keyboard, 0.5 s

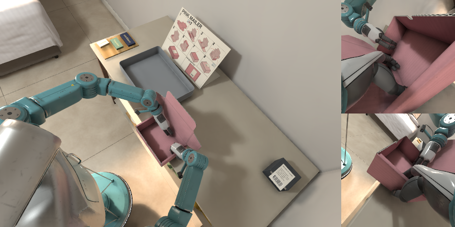R 113 946 238, 4 100 -2, -57 4 82, 4, tips 16 38 123, 23 56 124, 5 57 123. L 51 945 390, 19 97 14, -59 1 81, 65, tips 15 -7 124, 21 -86 125, 4 -87 125. Base. Camera 1767, 8 89 45, 100 -9 0

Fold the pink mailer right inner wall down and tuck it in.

R> x4 L> x1 middle 1 0 1 B 23 0 -0.2
